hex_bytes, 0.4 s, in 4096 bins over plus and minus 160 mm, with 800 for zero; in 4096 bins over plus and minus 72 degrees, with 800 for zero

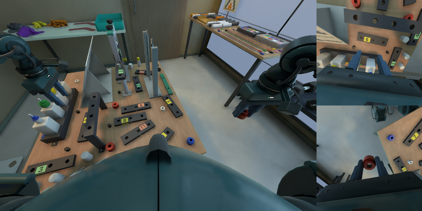R 300 316 229, 0 100 1, -100 0 -1, 35. L -408 333 321, -1 100 1, 17 1 -98, 46. Base. Head 0 50. Camera 547, 0 77 64, 100 0 0

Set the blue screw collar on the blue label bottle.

800800800800800800FFFC539898F57FC7FB94594C800800800800800
